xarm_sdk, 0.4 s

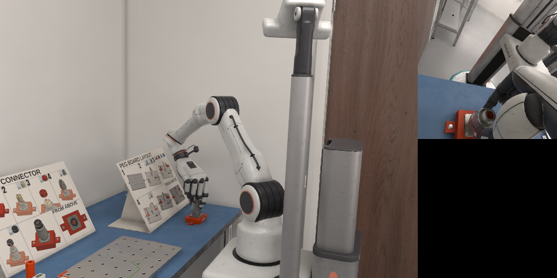R 426 -350 80, -1 -2 -100, -88 47 0, 18, tips 22 39 176, 22 93 178, 9 63 90, -15 59 80, -31 59 73. Base. Camera -217 1196 614, 36 -92 -15, -93 -36 3
arm.set_servo_cartesian([426.5, -349.8, 80.3, -179.8, -1.2, -118.2])
arm.set_gripper_position(110)
arm.move_thumb(22.0, 39.2, 176.4)
arm.move_index(21.8, 93.1, 177.7)
arm.move_middle(9.2, 63.1, 90.1)
arm.move_ring(-14.5, 59.1, 79.9)
arm.move_little(-31.2, 59.3, 72.8)
base.move(0.0, 0.0, 0.0)

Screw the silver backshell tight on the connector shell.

arm.set_servo_cartesian([427.5, -348.7, 78.4, -179.7, -0.2, -156.5])
arm.set_gripper_position(20)
arm.move_thumb(23.1, 58.8, 171.2)
arm.move_index(24.4, 73.5, 172.0)
arm.move_middle(9.2, 64.4, 88.9)
arm.move_ring(-14.9, 60.9, 79.6)
arm.move_little(-30.7, 59.5, 72.5)
base.move(0.0, -0.1, 0.0)
